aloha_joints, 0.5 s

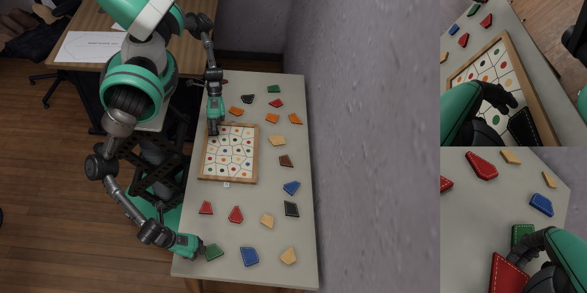R joints -29 15 56 109 62 -75 -50, 223 -531 15, 0 0 -100, 99 11 0, 47, tips 15 15 125, 24 77 126, 6 77 125, -10 40 65, -21 39 59. L joints 37 51 -73 134 50 -59 -10, 245 26 50, 4 8 -100, -9 99 7, 74, tips 16 -3 124, 24 -92 125, 6 -92 125, -10 -41 59, -22 -41 54. Torso joints 349. Base. Camera 372 -967 1196, -6 60 -79, 100 10 0
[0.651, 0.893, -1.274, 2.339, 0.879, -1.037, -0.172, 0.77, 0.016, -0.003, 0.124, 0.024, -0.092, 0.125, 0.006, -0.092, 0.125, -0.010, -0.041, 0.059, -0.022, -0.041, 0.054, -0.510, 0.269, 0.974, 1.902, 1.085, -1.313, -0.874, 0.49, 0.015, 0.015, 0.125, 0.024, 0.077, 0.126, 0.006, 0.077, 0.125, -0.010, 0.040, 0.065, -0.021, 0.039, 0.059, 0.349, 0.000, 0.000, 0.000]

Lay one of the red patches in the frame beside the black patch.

[0.702, 1.301, -1.174, 2.392, 1.462, -0.939, -0.821, 0.78, 0.015, -0.002, 0.124, 0.024, -0.092, 0.125, 0.006, -0.092, 0.125, -0.010, -0.040, 0.065, -0.021, -0.040, 0.058, -0.519, 0.274, 0.983, 1.937, 1.092, -1.337, -0.851, 0.33, 0.016, 0.023, 0.123, 0.024, 0.073, 0.125, 0.006, 0.073, 0.125, -0.010, 0.040, 0.059, -0.021, 0.039, 0.055, 0.349, 0.000, 0.000, 0.000]
